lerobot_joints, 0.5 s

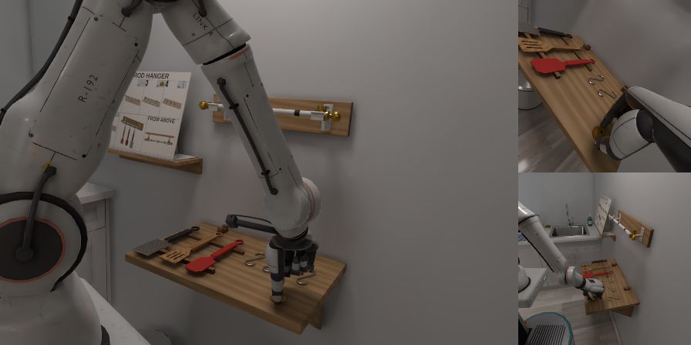R joints 17 17 131 72 32 -130, 537 -28 22, 1 -1 -100, 85 53 0, 6, tips 22 47 176, 23 86 178, 9 62 94, -14 58 83, -30 58 75. Torso joints 574. Base. Camera -42 -453 448, 73 65 -20, 67 -74 7
{"j1.pos": 17.2, "j2.pos": 17.0, "j3.pos": 131.3, "j4.pos": 72.0, "j5.pos": 31.9, "j6.pos": -130.2, "grip.pos": 4, "thumb_x.pos": 21.8, "thumb_y.pos": 46.6, "thumb_z.pos": 176.3, "index_x.pos": 22.7, "index_y.pos": 86.3, "index_z.pos": 178.3, "middle_x.pos": 9.3, "middle_y.pos": 61.5, "middle_z.pos": 93.5, "ring_x.pos": -13.5, "ring_y.pos": 57.7, "ring_z.pos": 83.0, "little_x.pos": -30.2, "little_y.pos": 57.5, "little_z.pos": 75.1, "t1.pos": 574.1, "forward.pos": 0.0, "left.pos": 0.0, "turn_left.pos": 0.0}

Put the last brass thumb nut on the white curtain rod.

{"j1.pos": 13.7, "j2.pos": 6.7, "j3.pos": 132.6, "j4.pos": 56.8, "j5.pos": 32.6, "j6.pos": -109.5, "grip.pos": 0, "thumb_x.pos": 22.6, "thumb_y.pos": 61.5, "thumb_z.pos": 171.9, "index_x.pos": 24.0, "index_y.pos": 72.3, "index_z.pos": 173.3, "middle_x.pos": 9.4, "middle_y.pos": 64.0, "middle_z.pos": 88.5, "ring_x.pos": -14.3, "ring_y.pos": 60.8, "ring_z.pos": 78.9, "little_x.pos": -30.8, "little_y.pos": 59.6, "little_z.pos": 72.1, "t1.pos": 574.2, "forward.pos": -0.1, "left.pos": 0.0, "turn_left.pos": 0.0}
